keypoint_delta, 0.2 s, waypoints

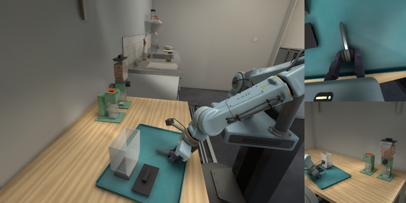R 104 430 457, -48 86 15, 32 2 95, 31. Camera 1291, 2 43 90, 100 -4 0

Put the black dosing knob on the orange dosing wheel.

R500495500510501530490499471
